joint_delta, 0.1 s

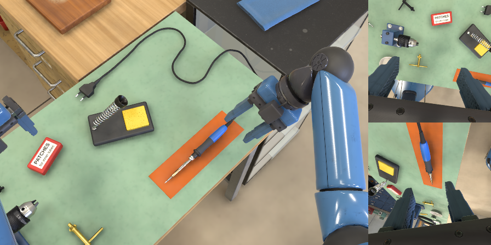R joints 47 12 89 40 -107 -136, 451 -416 124, 36 52 -78, -90 -3 -43, 50. L joints -24 49 69 0 -112 -155, 646 -40 311, 10 -5 -99, 2 -100 5, 94. Torso joints 805. Camera 282 -67 867, 31 -33 -89, -72 -70 0

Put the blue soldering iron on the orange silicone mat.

R509505509504481502501
